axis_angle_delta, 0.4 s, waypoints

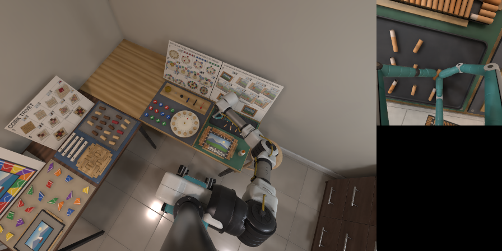R 602 -7 -16, 0 0 -100, 38 92 0, 5, tips 0 -13 168, 6 4 168, -6 4 168. Camera 29 17 1178, 33 15 -93, 39 -92 0

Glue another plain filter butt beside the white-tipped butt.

position: 0.0 0.0 0.6; gripper: 0.0; thumb: 0.0 0.5 -0.3; index: -0.5 -0.3 -0.4; middle: 0.4 -0.3 -0.4
